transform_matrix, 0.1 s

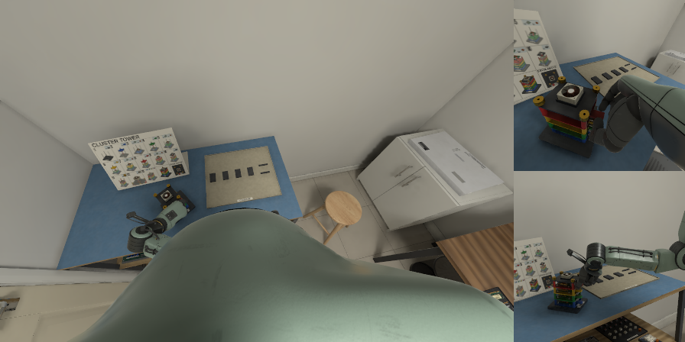R 463 325 113, 39 25 -89, 55 -84 0, 8, tips 22 37 128, 23 76 131, 8 52 81, -13 50 72. Base. Camera 98 -14 941, 52 -11 -85, -20 -98 0
matrix: 0.742 0.548 0.385 0.463 0.488 -0.836 0.250 0.325 0.459 0.002 -0.888 0.113; gripper: 0.008; thumb: 0.022 0.037 0.128; index: 0.023 0.076 0.131; middle: 0.008 0.052 0.081; ring: -0.013 0.050 0.072
base: 0.000 0.000 0.000

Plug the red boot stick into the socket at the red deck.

matrix: 0.742 0.548 0.385 0.447 0.488 -0.836 0.250 0.319 0.460 0.002 -0.888 0.112; gripper: 0.009; thumb: 0.022 0.037 0.129; middle: 0.008 0.052 0.088; ring: -0.013 0.049 0.078
